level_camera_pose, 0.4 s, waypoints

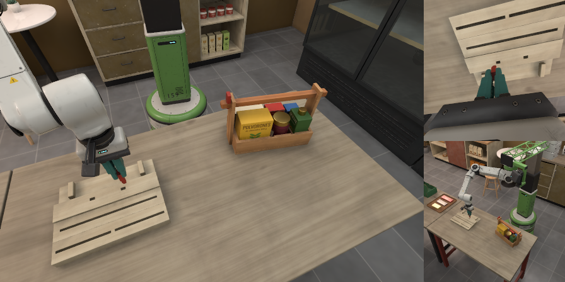R -239 466 310, 0 100 -1, -93 0 -37, 9. Base. Camera 571, -1 75 66, 100 1 0
R440616328500600499407500463009 B500500500

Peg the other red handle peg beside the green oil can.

R472604340503598480406496467000
